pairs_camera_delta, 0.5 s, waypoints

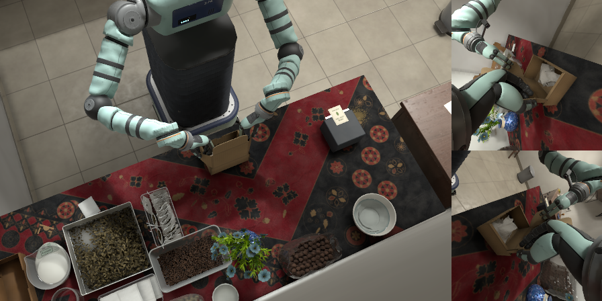R -77 13 1530, 11 62 78, 89 -41 21, 8, tips 13 28 104, 18 47 105, 4 51 105. L 84 -51 1560, 10 62 78, 94 -31 12, 9, tips 12 -28 104, 17 -49 104, 3 -50 105. Base. Camera 2318, 4 -35 -94

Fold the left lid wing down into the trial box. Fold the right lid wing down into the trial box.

R: position x=+13 y=-12 z=+5 rotation rx=+1.5 ry=+8.5 rz=+10.3 grip=+3 thumb thumb_x=+0 thumb_y=-2 thumb_z=+1 index index_x=+0 index_y=+5 index_z=+1 middle middle_x=+0 middle_y=+1 middle_z=+0 | L: position x=-19 y=+1 z=-1 rotation rx=-1.3 ry=-8.4 rz=-10.3 grip=+2 thumb thumb_x=+0 thumb_y=+2 thumb_z=+0 index index_x=+0 index_y=-3 index_z=+1 middle middle_x=+0 middle_y=-1 middle_z=+0 | base forward=+0 left=+0 turn_left=+0.0
